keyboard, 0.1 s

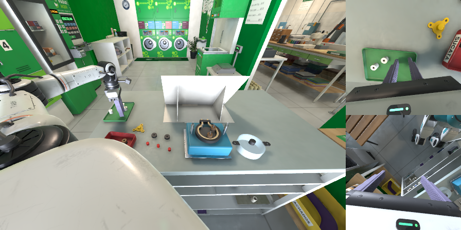R 466 185 -114, 0 100 0, -67 0 74, 128. L -309 428 555, 0 100 -1, 24 -1 -97, 34. Base. Head 48 39. Camera 1323, 0 63 78, 100 0 0

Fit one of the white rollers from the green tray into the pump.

L> f1 x20
